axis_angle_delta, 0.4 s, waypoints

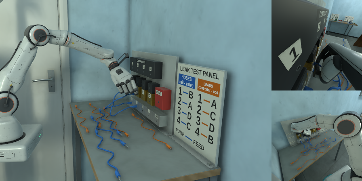R 710 204 121, 44 10 -89, 23 -97 0, 0, tips 23 56 155, 26 81 157, 9 64 89, -14 61 79, -32 60 72. Base. Camera 545 -1131 436, 12 97 -21, 99 -12 2

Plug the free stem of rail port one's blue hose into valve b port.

position: 0.0 -0.1 0.4; rotation: 0.13 -0.84 0.52 0.9; gripper: 0.0; thumb: 0.8 2.7 -1.6; index: 0.6 -2.5 -1.7; middle: 0.0 0.0 0.0; ring: 0.0 0.0 0.0; little: 0.1 0.0 0.0
base: 0.0 0.0 0.0
